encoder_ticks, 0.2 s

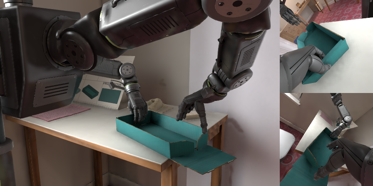R joints 21 111 -50 122 -31 40 90, 330 -344 846, 5 11 -99, 36 92 12, 81, tips 13 -11 103, 18 89 104, 3 90 105, -10 90 102, -24 88 86. L joints 77 14 -95 77 106 -64 -63, 473 -47 767, 6 12 -99, 47 87 13, 3, tips 13 -33 103, 16 -50 104, 3 -49 103, -10 -48 100, -23 -50 91. Torso joints 620. Base. Camera -332 -597 1082, 82 53 -20, 54 -84 -1
2291,3307,1474,3433,1701,2501,3072,81,13,-11,103,18,89,104,3,90,105,-10,90,102,-24,88,86,2930,2206,972,2919,3254,1316,1336,3,13,-33,103,16,-50,104,3,-49,103,-10,-48,100,-23,-50,91,620,0,0,2048

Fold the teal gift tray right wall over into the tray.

2366,3333,1347,3392,1803,2517,2949,81,13,-11,103,18,89,104,3,90,105,-10,90,102,-24,88,86,2926,2204,971,2912,3254,1317,1331,0,14,-61,88,17,-29,94,4,-41,100,-10,-47,100,-22,-50,91,620,0,0,2048
